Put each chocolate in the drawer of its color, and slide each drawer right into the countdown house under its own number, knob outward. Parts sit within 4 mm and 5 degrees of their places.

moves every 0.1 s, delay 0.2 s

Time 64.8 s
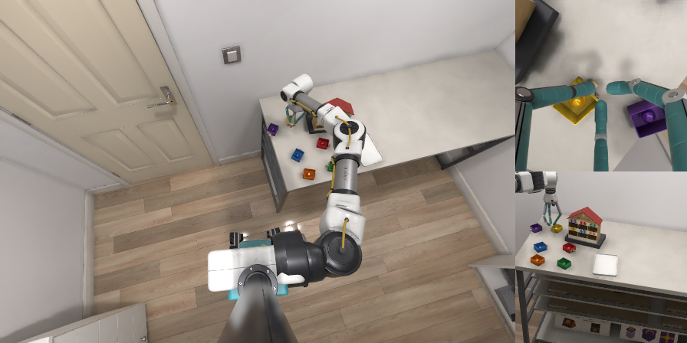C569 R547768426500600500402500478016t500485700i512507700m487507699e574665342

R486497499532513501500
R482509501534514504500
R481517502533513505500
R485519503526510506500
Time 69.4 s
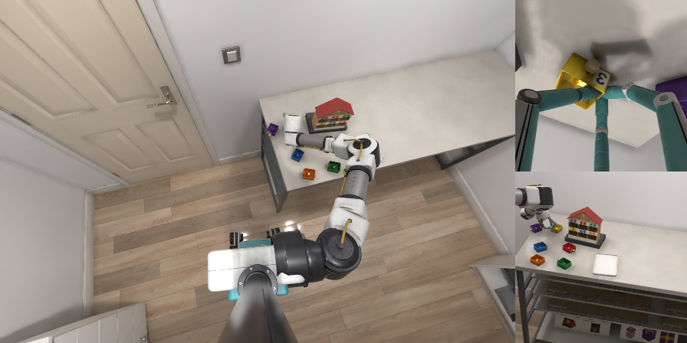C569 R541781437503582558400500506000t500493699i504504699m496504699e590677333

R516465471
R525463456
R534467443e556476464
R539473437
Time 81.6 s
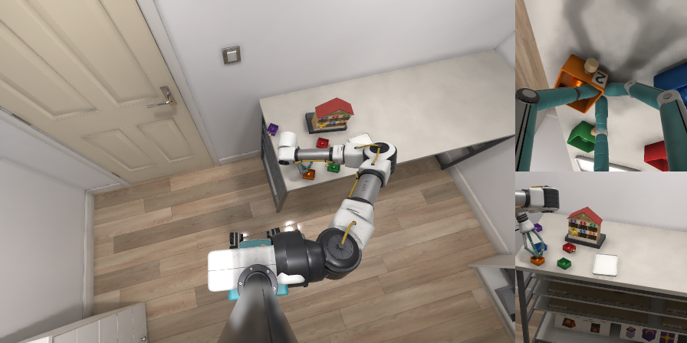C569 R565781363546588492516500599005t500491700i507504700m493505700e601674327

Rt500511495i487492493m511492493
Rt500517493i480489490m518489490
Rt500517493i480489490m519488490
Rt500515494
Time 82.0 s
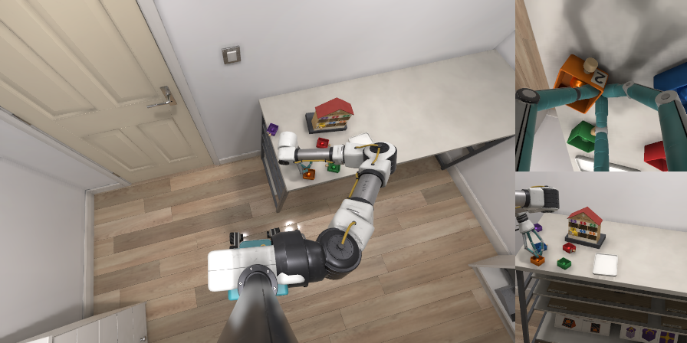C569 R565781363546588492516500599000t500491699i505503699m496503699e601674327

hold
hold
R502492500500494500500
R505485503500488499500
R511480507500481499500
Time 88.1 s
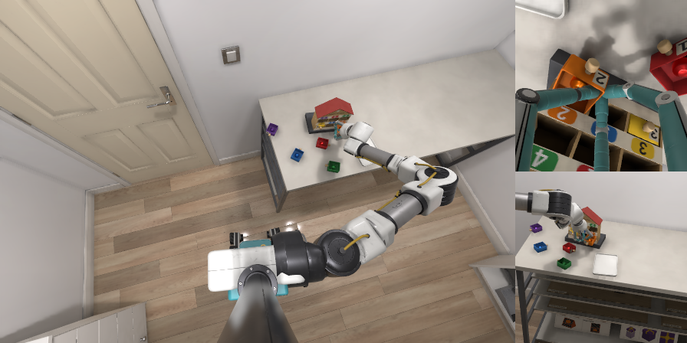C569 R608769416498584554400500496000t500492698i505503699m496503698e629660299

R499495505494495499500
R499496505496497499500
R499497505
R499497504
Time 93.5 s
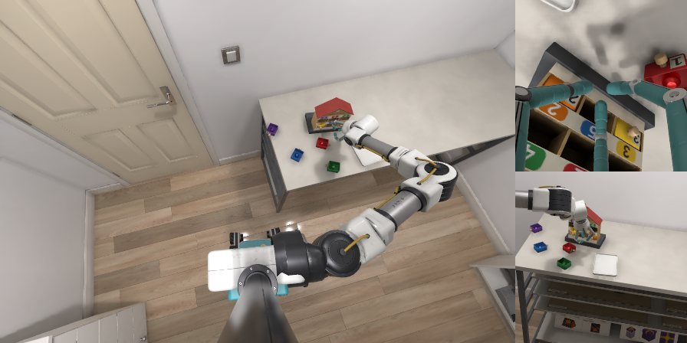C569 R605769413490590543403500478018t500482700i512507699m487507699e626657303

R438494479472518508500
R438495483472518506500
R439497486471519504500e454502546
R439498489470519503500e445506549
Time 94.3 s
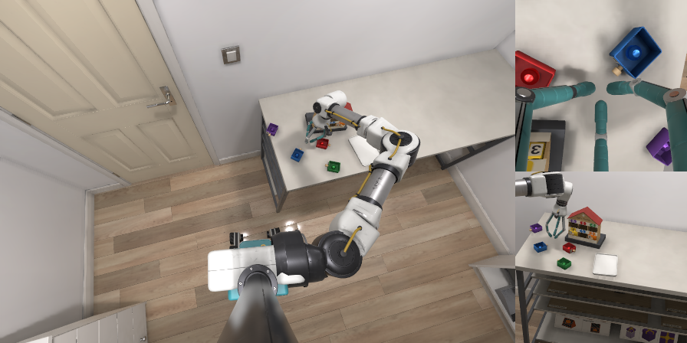C569 R564768398481597486405485528016t500485700i512507699m487507699e603656329

R480508494483510498500
R491505495490506499500
R497502496
hold
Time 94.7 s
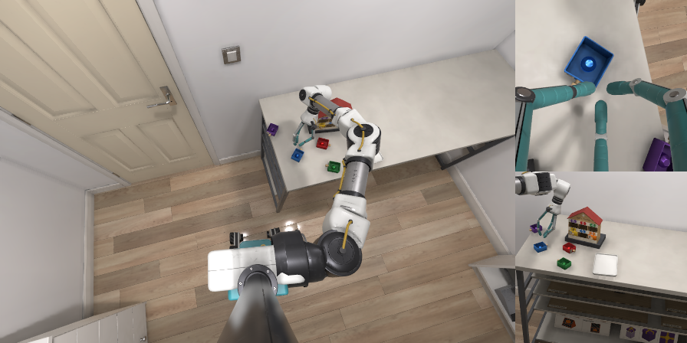C569 R552770394477590462412498548016t500485700i512507699m487507699e583664339

hold
hold
hold
R499500498
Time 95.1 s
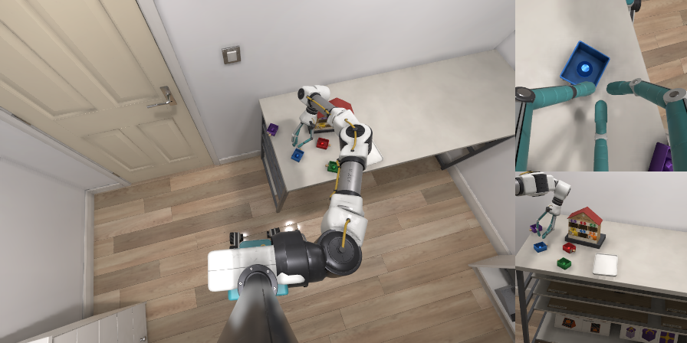C569 R551771394476588459413500550016t500485700i512507699m487507699e580666340

R498508495
R498517491500499499500
R497522490
R497521491
R496516493
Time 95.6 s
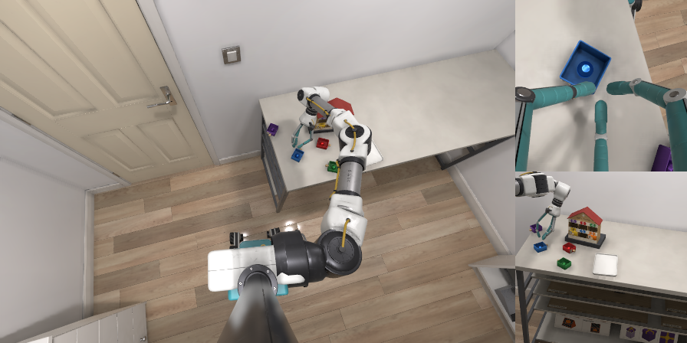C569 R551774393477588459413500550016t500485700i512507699m487507699e579668340

R497511494
hold
hold
R499499498
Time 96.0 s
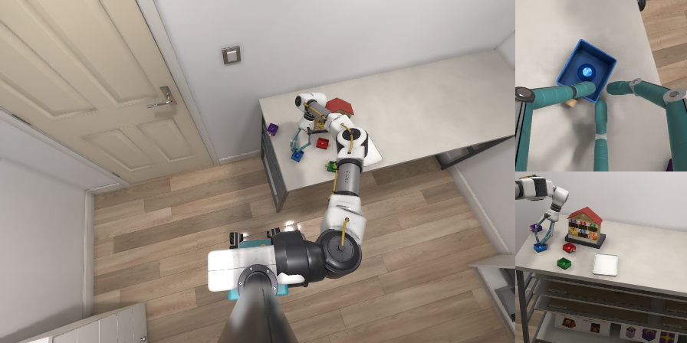C569 R550780391477588459413501549016t500485700i512507699m487507699e578672339

Rt500504500i499499501m501499501
Rt500506500i497498501m503498501
Ri496498500m504498500
Rt500506500i495497500m505497500
Rt500506500i495497500m505497500
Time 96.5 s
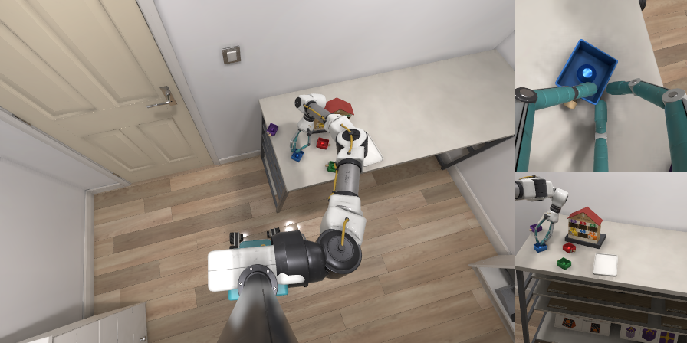C569 R550781390477588459413500549012t500489700i511507700m488506700e579672339

Rt500501500m501499500
Rt500500499i494496499
Rt500509496i492494496m509494496
Rt500516494i485490492m517490492
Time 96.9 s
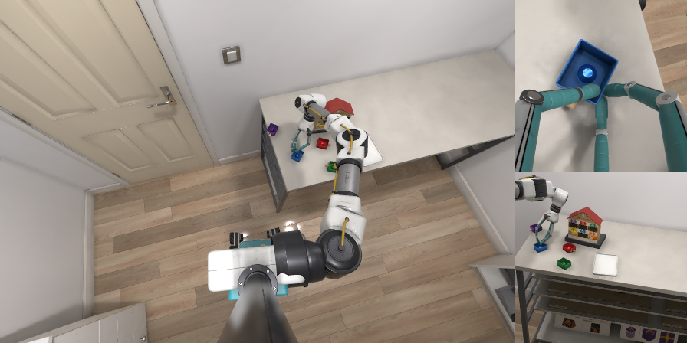C569 R550781390477588459413500549005t500492701i507505701m492505700e579672339

Rt500521492i480487489m522487490
Rm519487490
Rt500518493
Ri482486490m518487491
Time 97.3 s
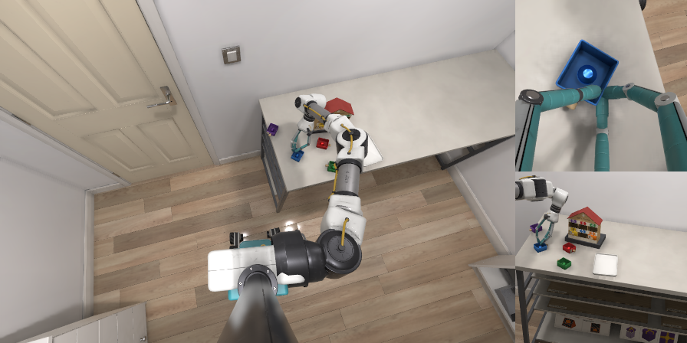C569 R550781390477588459413500549000t500494699i504504699m495504699e579672339

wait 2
R502492499500506500500e505494498
R507486499500513500500e517488495
R516481500500523500500e532484489
R524481500500529500500e540486484
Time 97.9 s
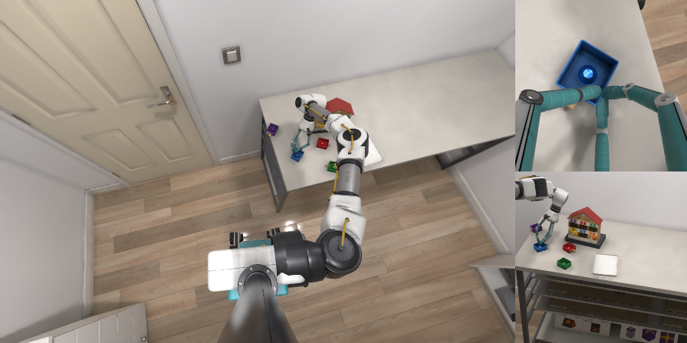C569 R551780390476588460414501552000t500494699i504504699m495504699e579672339

R530483502500533501500e542488481
R531486503500533501500e539490480
R531489503499532501500e534493480
R530491502499531502500e532494479
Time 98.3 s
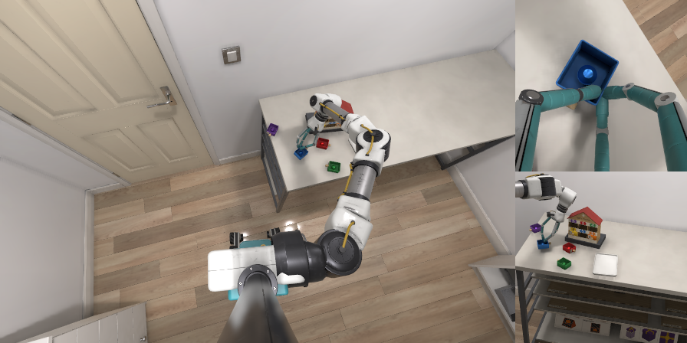C569 R558775392464588470437500577000t500494699i504504699m495504699e592665334

R530492502500530502500
R529493502500529502500
R528494502500528501500
R526495502500527502500i483486491
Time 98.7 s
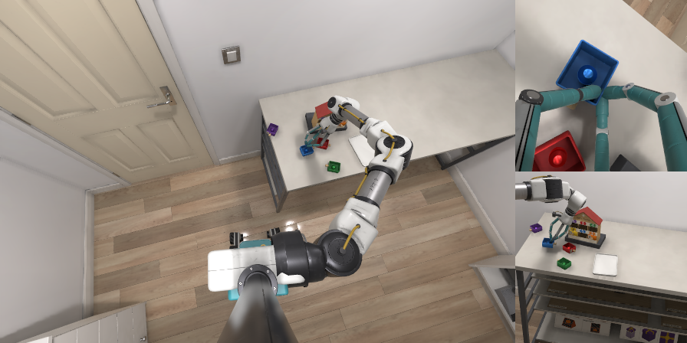C569 R568772395454587485469500595000t500494699i504504699m495504699e605661327

R525495502500526502500
R524495502500525502500e518494482
R523495502500523502500e516494482
R521495502500522501500
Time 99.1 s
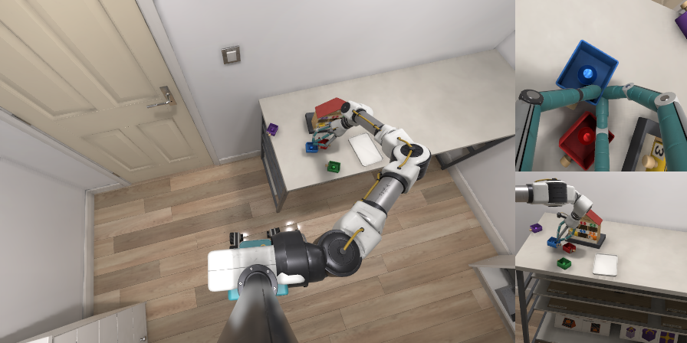C569 R577771397450586500501500600000t500494699i504504699m495504699e614660318

R521496502501522501500
R520497501501521501500
R519497501501521502500
R518497502501520502500
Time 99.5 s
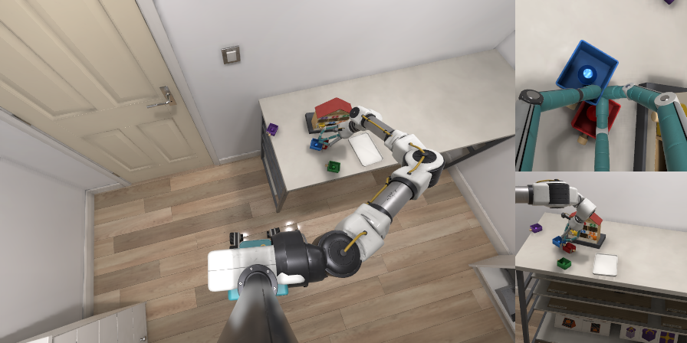C569 R585770399450586514528500596000t500494699i504504699m495504699e620657312

R517497502501519502500
R515497502501518502500i481487490m519487491
R515497501501518501500
R514497501501517501500
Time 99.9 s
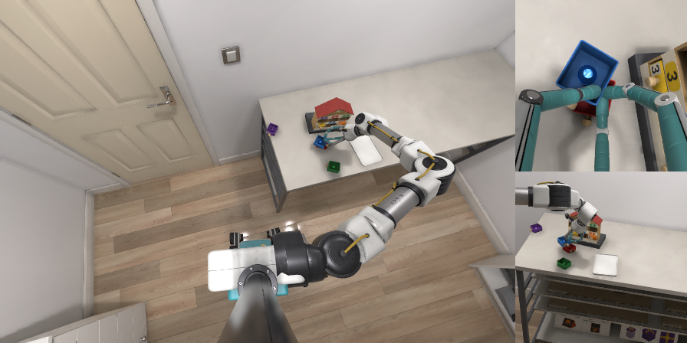C569 R591769402453584527550500587000t500494699i504504699m495504699e625656306

R514497502502517501500
R513497502502516501500
R512498502502515501500e506503489
R510497502502514501500e507507487
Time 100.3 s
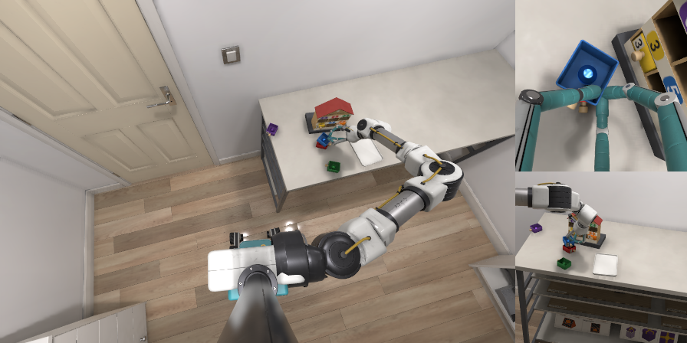C569 R597769403458583537567500575000t500494699i504504699m495504699e628654302

R509498501501514501500e506508489
R509497502502513501500e505507491
R508498502501512501500e504506491
R508498502502512500500
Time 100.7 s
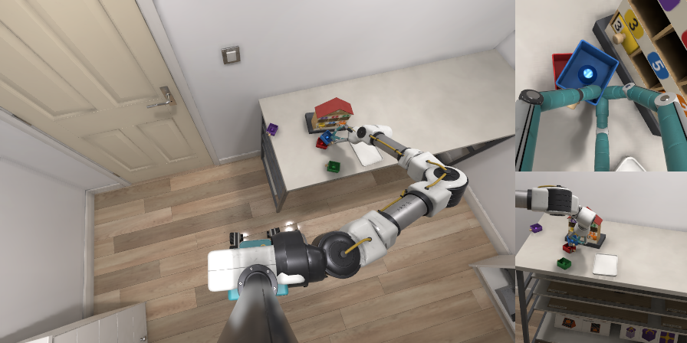C569 R602769405464582545578500562000t500494699i504504699m495504699e630655297

R507498502502512500500
R506498502502511500500e502503495
R505498502502511501500e502505496
R504500502501511501500e501506497
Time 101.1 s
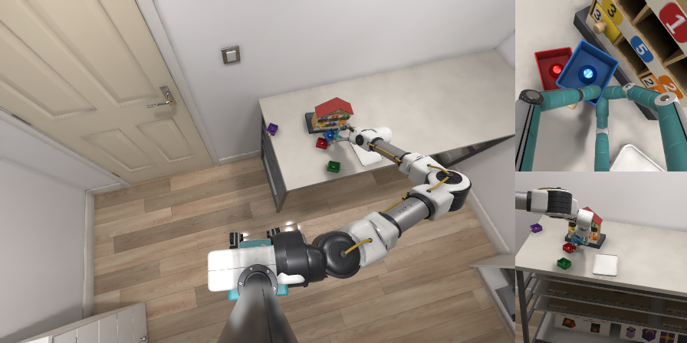C569 R606769407470581551586500551000t500494699i504504699m495504699e631656295

R504499503502511501500e501508498
R502500504502511501500e501512496
R501500506502511500500
R499501506502511500500
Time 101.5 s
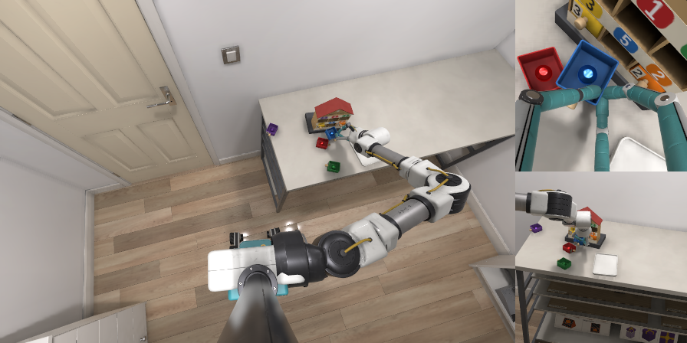C569 R608769409476580555592500539000t500494699i504504699m495504699e632657293

R498500505
R497499502501504501500
R498498500
hold
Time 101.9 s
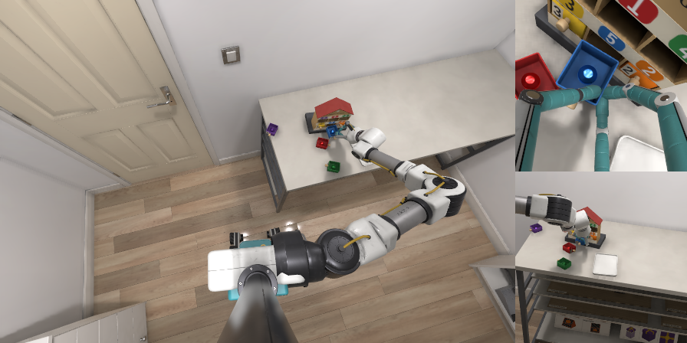C569 R609770412483579559596500529000t500494699i504504699m495504699e632661292

hold
hold
R497499497501501500500
R496499497501502500500
R496500498
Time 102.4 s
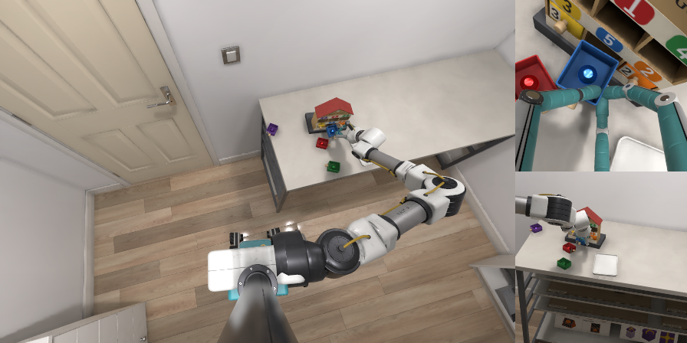C569 R609769412482579559596500528000t500494699i504504699m495504699e632661292

R497500501
R499500503
R501501503
R501501502499501500500
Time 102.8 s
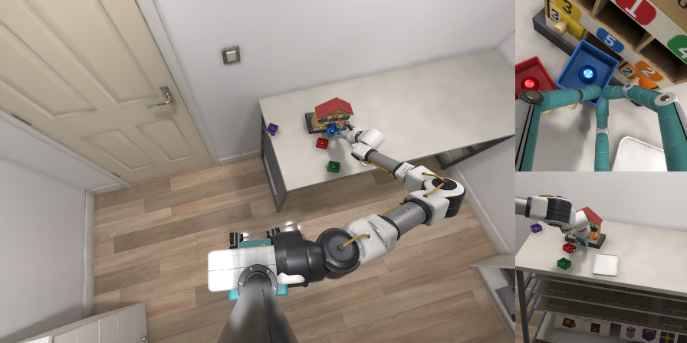C569 R609770412483578560596500526000t500494699i504504699m495504699e632662292

R499500502
R496497504496503499500
R495495504493505498500
R493492505491507498500
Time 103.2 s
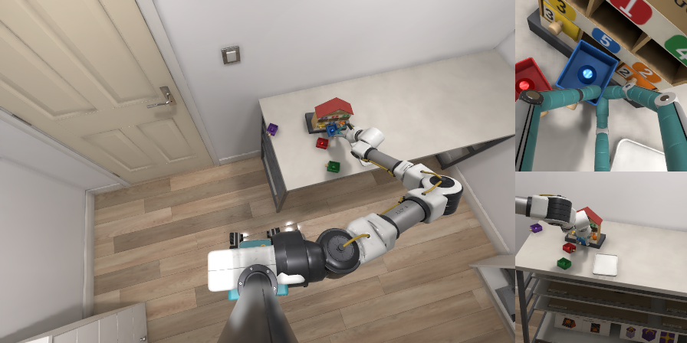C569 R609770414484579559597501526000t500494699i504504699m495504699e631662294

R493493504490507498500
R493493504490507498500
R494494504492505498500
R495496504
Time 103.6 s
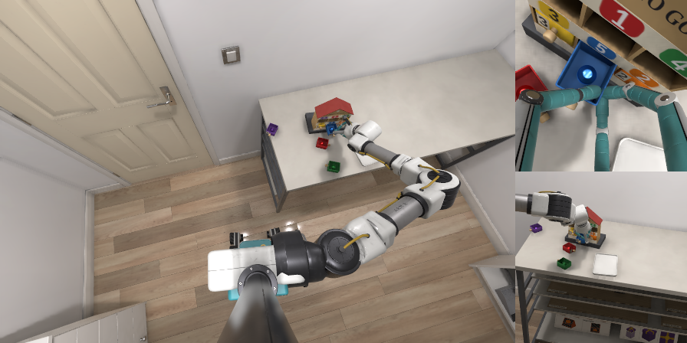C569 R609769415489584553598501519000t500494699i504504699m495504699e629661298

R496497504498502499500
R498497503
hold
hold
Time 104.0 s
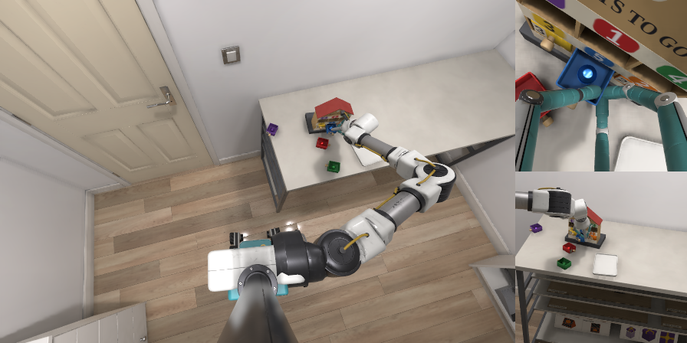C569 R607768417492588547599501515000t500494699i504504699m495504699e627660302

hold
Rt500515494i486489492m516490492
Rt500506498i494496497m506496497
Rt500499500i501500500m499500500
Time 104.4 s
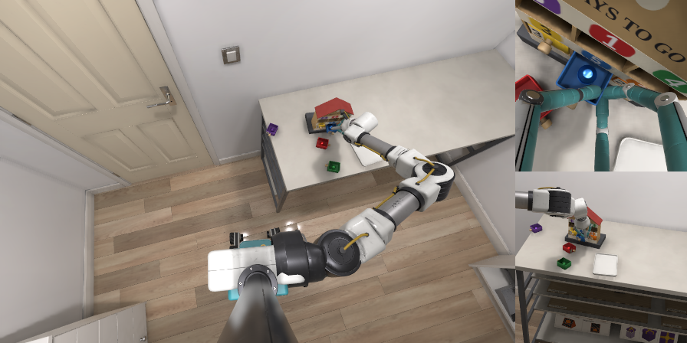C569 R607768417493588547599501514000t500494699i504504699m495504699e627660303

Rt500499500i501500500m499500500
Rt500498500i501500500m499500500
Rt500498500i502501500m498501500
Rt500496500i505502500m496502500
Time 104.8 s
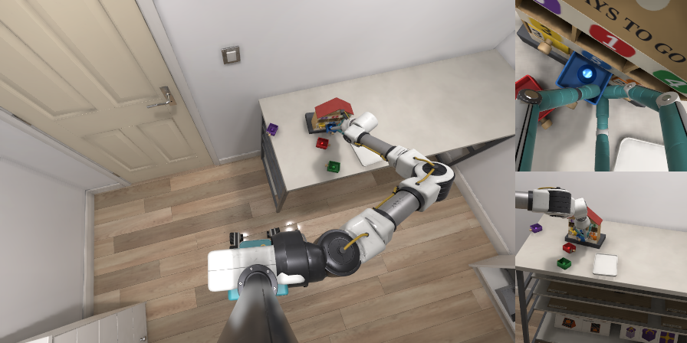C569 R607768417493588547599501514004t500492700i505506699m494506699e627660303

Rt500496500i506502500m496501500
Ri504501500
Ri502499500
Ri500499500
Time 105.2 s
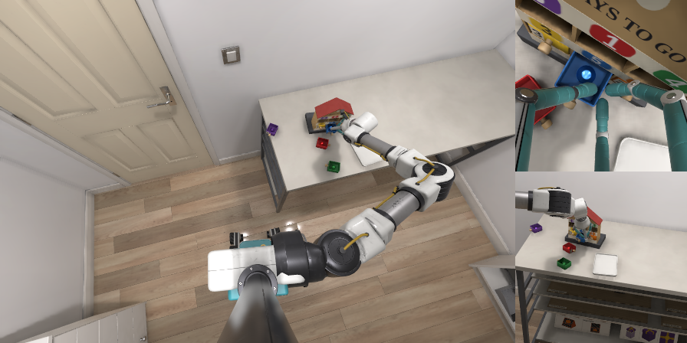C569 R607768417493588547599501514012t500487700i510507699m490507699e627660303

R499493496
R499487492
R499484485502504503500
R499487478503509505500
R497496471505512507500
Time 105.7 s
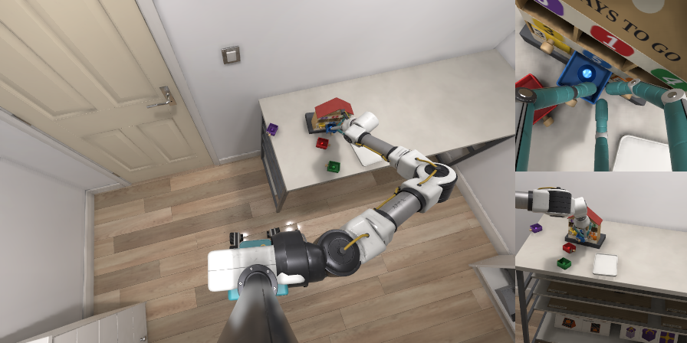C569 R607766416493588547599501514013t500487700i511507699m490507699e627659301

R495506468506513508500
R494516473506513508500
R494522483505512507500
R494519496504508505500
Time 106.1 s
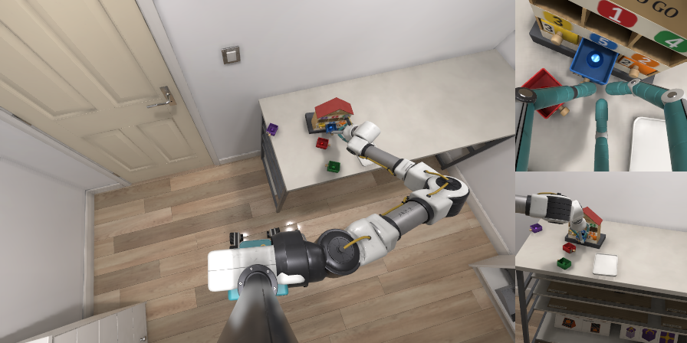C569 R607765408493585553600508500013t500487700i511506699m489507699e633660292

R495512506502504503500
R495503514e493502515
R496499518
R497497520
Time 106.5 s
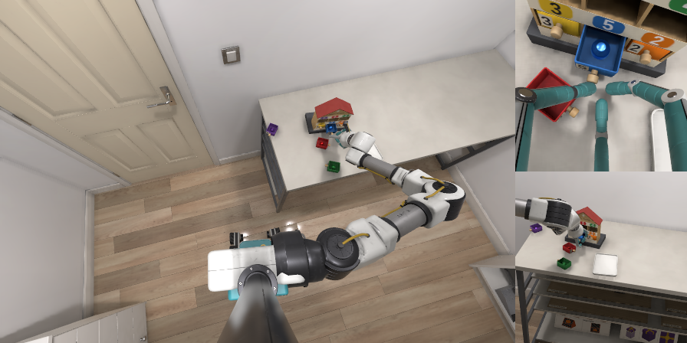C569 R605771407493582557599514491013t500487700i511506699m489507699e633664289

R496497520
R497497516
R497497513
R498498509
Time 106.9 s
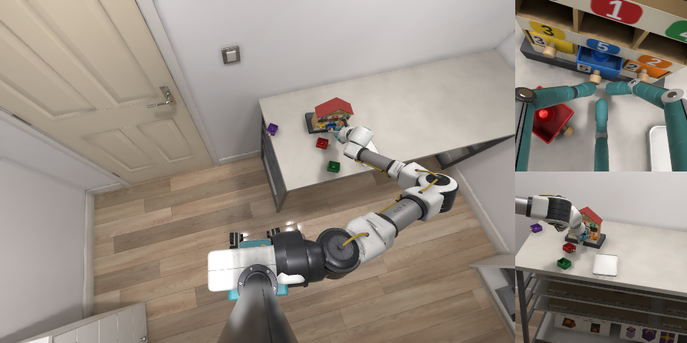C569 R604771414493582557599514491013t500487700i511506699m489507699e630664295

R498498505
hold
hold
R499498499
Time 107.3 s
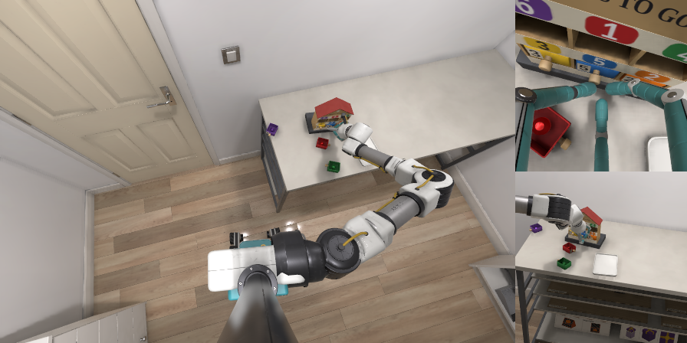C569 R604771417493582557599514491013t500487700i511506699m489507699e629664298

R499498499500499500500t500499499i501501500m498500500
R500497494499495499500
R500495489498488497500t500499500
R501494484496480495500i501500500
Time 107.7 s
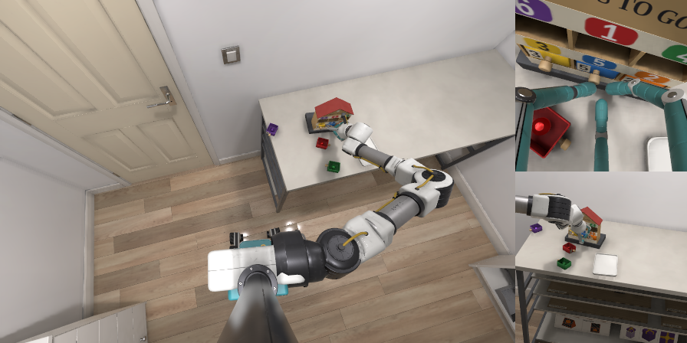C569 R604771417493582557599514492014t500486699i511507699m489507699e628664299

R501494484495473495500
R501494487495470495500
R499495490496468495500
R497495491497467496500
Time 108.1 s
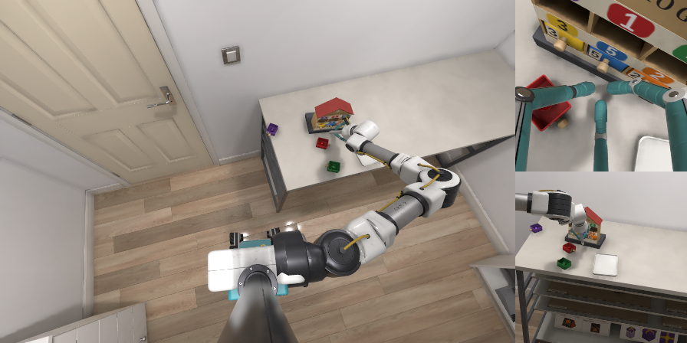C569 R605770413484585550598509515016t500485700i512507699m488507699e629660298

R496495492499464497500
R497496492500462498500
R496497494502460500500
R495498495503458501500
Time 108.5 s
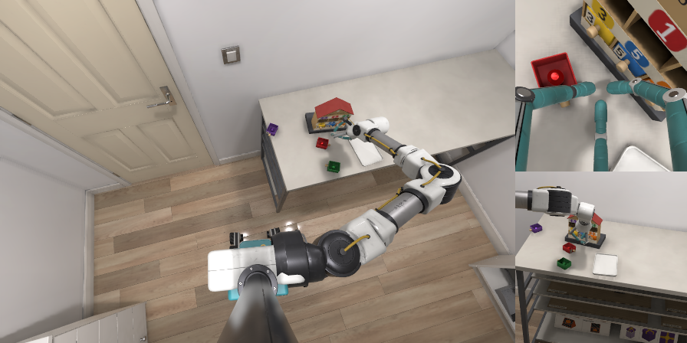C569 R604769409470587539585506552016t500485700i513507699m488507699e628658300

R494500496505460503500
R493503497506462504500
R494506497506470504500
R494508498505478503500
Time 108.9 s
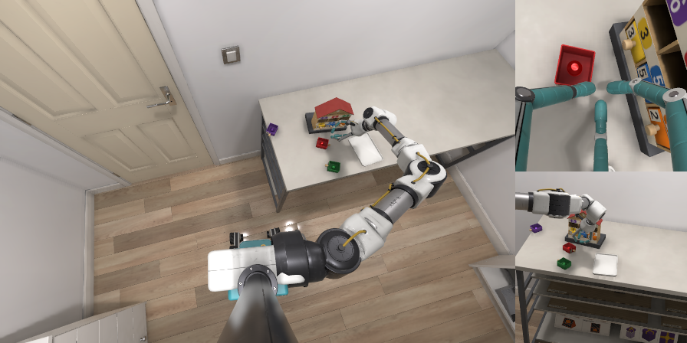C569 R602769407454585525552504585016t500485700i513507699m488507699e624663306

R496506498504487502500
R497502498
hold
hold
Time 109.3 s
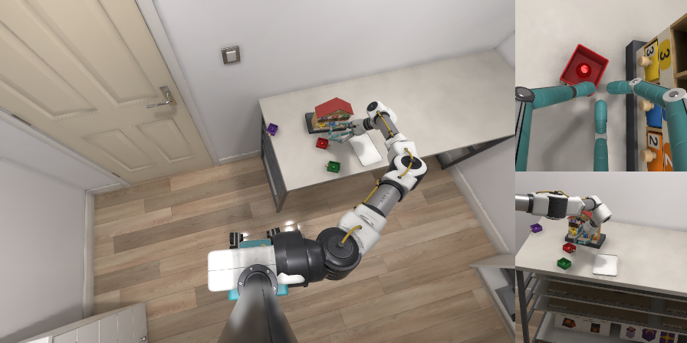C569 R600772406445582516529500596016t500485700i513507699m488507699e616670313

hold
hold
R494507499499500499500
R490516500
R488521500
